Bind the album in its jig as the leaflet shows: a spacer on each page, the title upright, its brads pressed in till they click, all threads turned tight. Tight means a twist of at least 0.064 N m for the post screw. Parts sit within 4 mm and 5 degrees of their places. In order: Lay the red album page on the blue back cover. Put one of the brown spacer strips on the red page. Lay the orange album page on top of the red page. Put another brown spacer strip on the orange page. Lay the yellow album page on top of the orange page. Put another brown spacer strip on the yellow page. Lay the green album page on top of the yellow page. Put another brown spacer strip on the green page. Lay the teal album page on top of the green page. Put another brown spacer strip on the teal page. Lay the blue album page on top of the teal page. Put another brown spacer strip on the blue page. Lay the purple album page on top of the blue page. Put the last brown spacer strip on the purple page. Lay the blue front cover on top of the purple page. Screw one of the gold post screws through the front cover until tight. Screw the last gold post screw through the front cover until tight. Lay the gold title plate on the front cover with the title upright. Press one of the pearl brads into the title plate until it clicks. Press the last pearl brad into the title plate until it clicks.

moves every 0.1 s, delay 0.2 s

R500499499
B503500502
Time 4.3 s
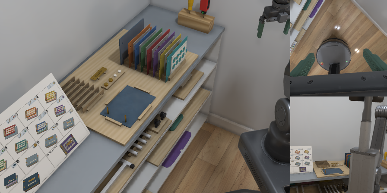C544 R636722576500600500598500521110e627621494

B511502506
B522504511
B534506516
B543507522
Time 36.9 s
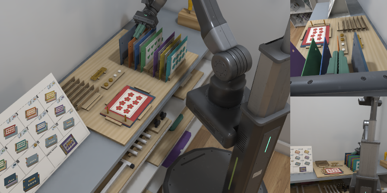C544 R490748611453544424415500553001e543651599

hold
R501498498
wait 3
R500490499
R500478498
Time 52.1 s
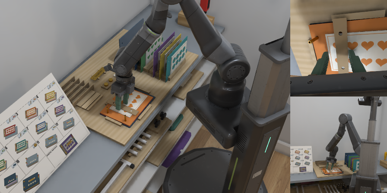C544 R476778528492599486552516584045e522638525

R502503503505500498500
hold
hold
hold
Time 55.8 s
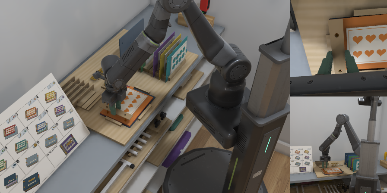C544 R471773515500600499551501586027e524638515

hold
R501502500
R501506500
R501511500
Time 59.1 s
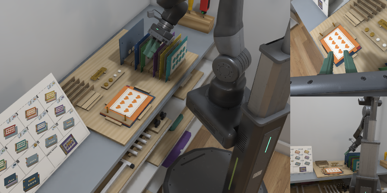C544 R504735561447570453451520585022e572618544

R530501533496481515500
R529505532496482513500
R526509532497484511500
R522512528498488509500
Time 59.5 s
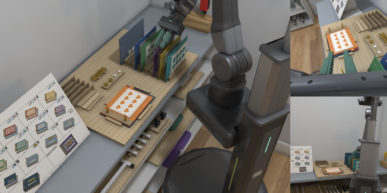C544 R518735578448552432424507564022e565625570

R518511522498491507500
R511507513499494504500
R505504505
R501501499
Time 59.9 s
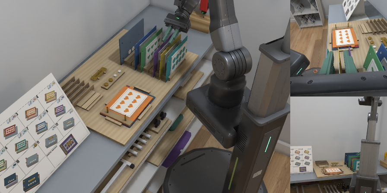C544 R526738588452544424415500553022e563631583

hold
hold
hold
hold
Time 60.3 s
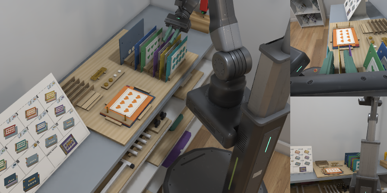C544 R526739588453545424415500552022e563632585

R500500498
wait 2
R500500499
R500505499
R501511499
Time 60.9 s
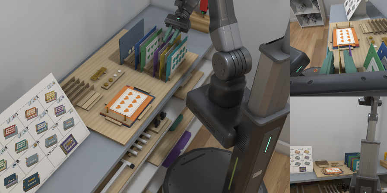C544 R526739588453545424415500552022e563632585

R501516499
R500519499
R500517499
R500512499
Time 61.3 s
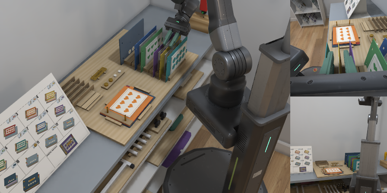C544 R526746588453544424415500552022e561636590

R501506499
hold
hold
R500499499500500500478
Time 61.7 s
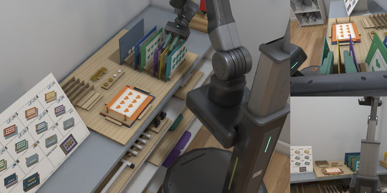C544 R526749588453544424415500552022e559638593

hold
hold
hold
hold
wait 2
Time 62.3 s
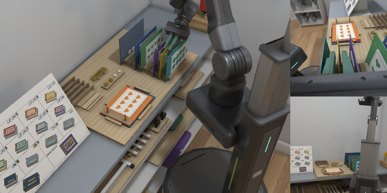C544 R526749588453544424415500552002e559638593

hold
R501490499
R500478498
R499462496
R498450495
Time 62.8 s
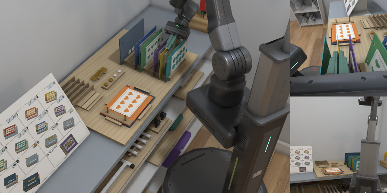C544 R526746588453544424415500553001e561635589

R496443493500500499500
R494443491499500498500
R488449486496501494500
R481459482494501489500
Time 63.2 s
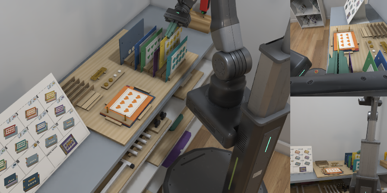C544 R524725586453545424415501553001e568624570

R472471475491502483500
R466481470489503479500
R463492466489503477500
R461501464489503478500
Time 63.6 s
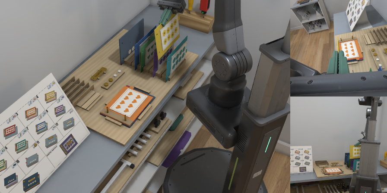C544 R515709577461546421419523554001e568621558

R460510461489503479500
R461516459490503479500
R462523460490503479500
R462528462490503480500
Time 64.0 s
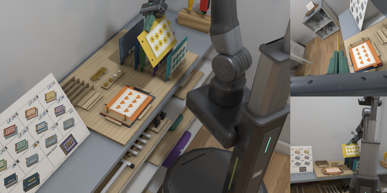C544 R498711561473544415434556550001e558623557

R464534466491503481500
R467538469491503481500
R469542471491503481500
R470544474491503480500
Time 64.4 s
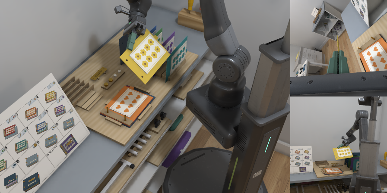C544 R482723545482539410457579543001e539631560

R473547480490503480500
R476549485490503480500
R480549490490503480500
R483548493491503482500
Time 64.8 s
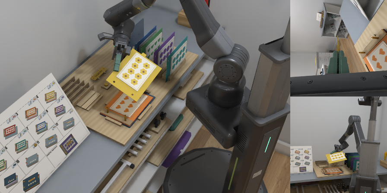C544 R469742534489530405485594531001e516648564

R488543496494502486500
R493537498496501490500
R498526500
R502517502500501499500
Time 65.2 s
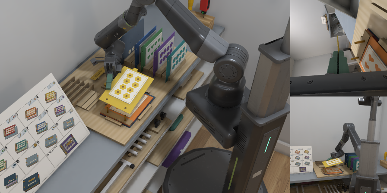C544 R462762532493521402509597520001e501667568

R503508502
hold
hold
hold
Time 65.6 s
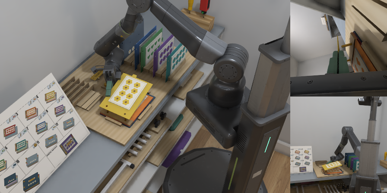C544 R462769532493520402512597519001e499671569

hold
hold
R502499500
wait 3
R502500500
R502502500
R502503500
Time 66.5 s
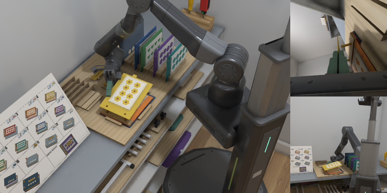C544 R462769532493520402512597520001e500671569

R501504500
R501504500
R501504499
hold
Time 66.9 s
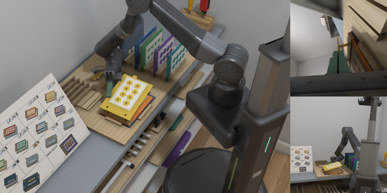C544 R462771533493520402512597519001e499672570

hold
hold
hold
R501500500501500499500
R501501500502500498500
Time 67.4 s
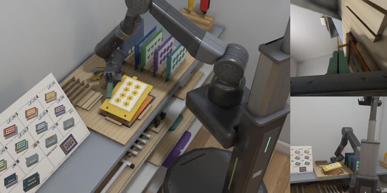C544 R462771532493520402512597519001e498673570

R501502499504500498500
R501503499505500498500
R501503499504500498500
R501503499503500498510
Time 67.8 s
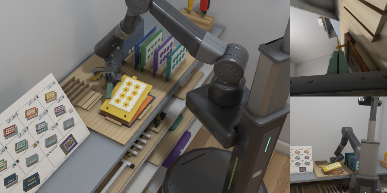C544 R462772532493525403514596524001e499672569

R502501499502500499509
hold
R501499500
hold
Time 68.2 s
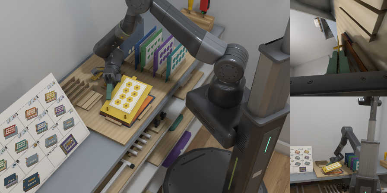C544 R462774532494529404516595527011e499671568

R501499500503500499500
R500500500506499499500
R499500501509498499500
R498502501511499499500
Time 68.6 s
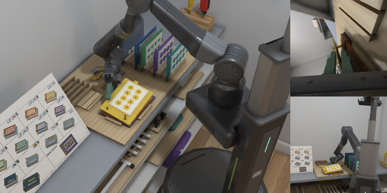C544 R462774532495533406517593531011e500669567

R498503502511499499500
R497505502511498499500
R495506504509498499500
R493504505507499499500
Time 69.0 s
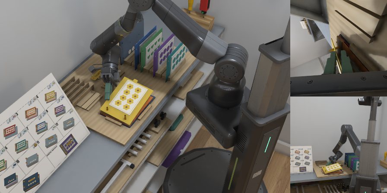C544 R460776533498547412518587546011e501665563

R493499505506499499500
R493493503506499500500
R495487502507499500500
R498485501508499499500
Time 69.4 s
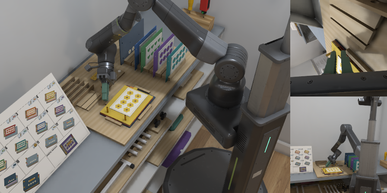C544 R457776535500556417518582555010e501663560

R499489501
R500496500502500500500
hold
hold
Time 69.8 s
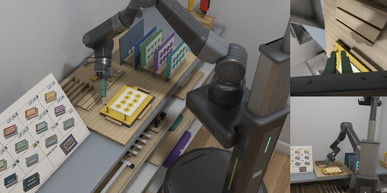C544 R456772536501562421518577561010e504658557

R500494499503495503507
R498488499507489505500
R494484499511485507500
R491485501514482509500
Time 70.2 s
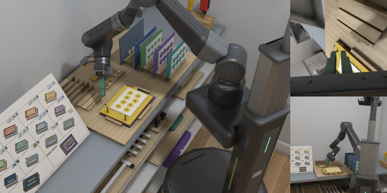C544 R455769536504566425510575566010e505656555

R489489503515480510500
R487495505515479510500
R485500507515479510500
R483503509515479510500
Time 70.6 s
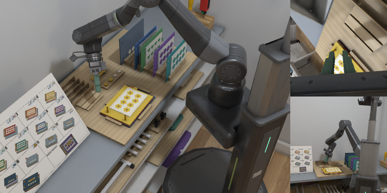C544 R450765537513581443479559578017e506653546

R483504509515480510500
R483504509514480511500
R482503509514479511500
R482503510515480510500
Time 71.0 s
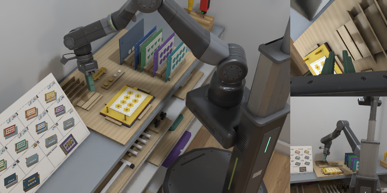C544 R442767541514593466447536577017e504654540

R483505509515480510500
R486506508515480510500
R490507506513483509500
R495507505509487507500
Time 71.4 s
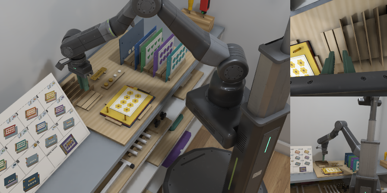C544 R434769545506599491422511562017e503655534

R499505503505493504500
hold
hold
R501504500
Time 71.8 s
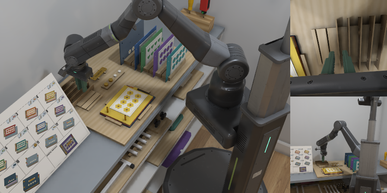C544 R433771546500600500415500552017e504655532

R501510500
R501516500
R501517500
R501514500
